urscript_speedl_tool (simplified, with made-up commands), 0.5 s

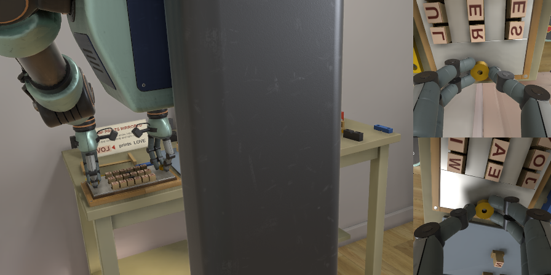R -159 435 1149, 0 100 0, -64 0 77, 15, tips 0 -16 146, 12 16 146, -12 17 147. L -342 435 1066, 1 100 0, 31 0 -95, 15, tips 0 16 146, 12 -17 147, -12 -16 146. Base. Camera 479, -2 30 95, 100 7 0

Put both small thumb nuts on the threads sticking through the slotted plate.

right: speedl(in_tool([0.004, 0.004, 0.000, 0.01, 0.00, 2.18]), a=5)
right: rq_move(254)
right: set_thumb([0.000, 0.000, 0.000])
right: set_index([0.000, 0.000, 0.000])
right: set_middle([0.000, 0.000, 0.000])
left: speedl(in_tool([-0.006, -0.003, 0.000, -0.02, -0.02, 2.19]), a=5)
left: rq_move(255)
left: set_thumb([0.000, 0.000, 0.000])
left: set_index([0.000, 0.000, 0.000])
left: set_middle([0.000, 0.000, 0.000])
set_base([0.000, 0.000, 0.000])
